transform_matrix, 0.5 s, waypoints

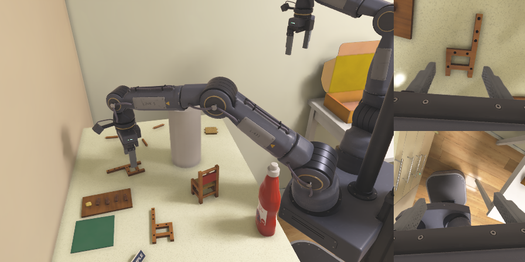R 403 -189 323, 0 0 -100, 0 -100 0, 110. L 559 523 59, 0 0 -100, 96 -27 0, 76. Base. Camera -228 897 686, 64 -56 -53, -66 -75 -2
right matrix: 1.000 -0.002 -0.002 0.403 -0.002 -1.000 0.000 -0.189 -0.002 0.000 -1.000 0.323; gripper: 0.110
left matrix: 0.275 0.962 -0.001 0.559 0.962 -0.275 0.003 0.523 0.002 -0.002 -1.000 0.059; gripper: 0.076
base: 0.000 0.000 0.000

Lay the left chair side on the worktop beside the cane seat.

right matrix: 1.000 -0.002 -0.001 0.403 -0.002 -1.000 0.001 -0.189 -0.001 -0.001 -1.000 0.323
left matrix: 0.274 0.962 -0.001 0.561 0.962 -0.274 0.003 0.522 0.003 -0.002 -1.000 0.013
base: 0.000 0.000 -0.001
